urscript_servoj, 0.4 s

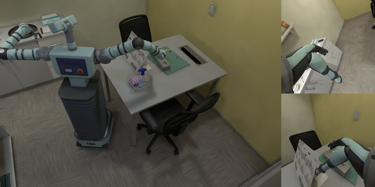R joints 18 123 -79 83 39 68 92, 322 -640 347, 51 62 -60, 83 -54 15, 81, tips 12 -8 104, 18 86 105, 4 87 106. L joints -49 84 67 125 113 -80 43, 325 455 388, 0 0 -100, -100 0 0, 81, tips 13 10 103, 18 -89 104, 3 -89 105. Torso joints 296. Base. Camera -1192 -590 1440, 66 3 -75, 6 -100 2
servoj([0.3074, 2.1550, -1.3808, 1.4520, 0.6724, 1.1914, 1.6135]) # right
rq_move(0) # right
set_thumb([0.012, -0.008, 0.104]) # right
set_index([0.018, 0.086, 0.105]) # right
set_middle([0.004, 0.087, 0.106]) # right
servoj([-0.8484, 1.4699, 1.1779, 2.1747, 1.9640, -1.3994, 0.7565]) # left
rq_move(0) # left
set_thumb([0.013, 0.010, 0.103]) # left
set_index([0.018, -0.089, 0.104]) # left
set_middle([0.003, -0.089, 0.105]) # left
set_torso([0.296])
set_base([0.000, 0.000, 0.0000])

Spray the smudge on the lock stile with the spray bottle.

servoj([0.2221, 2.0846, -1.6309, 1.2573, 0.6847, 1.6054, 1.5452]) # right
rq_move(1) # right
set_middle([0.003, 0.087, 0.106]) # right
set_base([0.000, 0.000, -0.0003])
